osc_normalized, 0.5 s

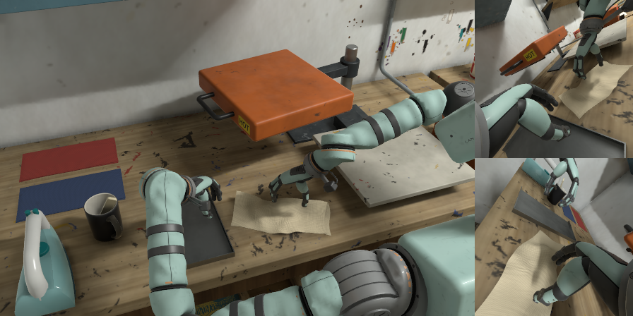R 473 177 55, 0 1 -100, 58 82 1, 62, tips 12 2 105, 18 77 105, 3 77 105. L 470 376 101, -1 -31 -95, -81 57 -17, 41, tips 13 -12 105, 18 -66 106, 3 -66 105. Camera -271 556 832, 75 -24 -61, -32 -95 -1

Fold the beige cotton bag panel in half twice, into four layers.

[0.054, 0.082, -0.052, 0.002, -0.001, 0.126, -0.55, 0.000, 0.000, 0.000, 0.000, 0.000, 0.000, 0.000, 0.000, 0.000, -0.001, 0.006, 0.003, 0.000, 0.000, 0.000, -0.01, 0.000, 0.000, 0.000, 0.000, 0.000, 0.000, 0.000, 0.000, 0.000]
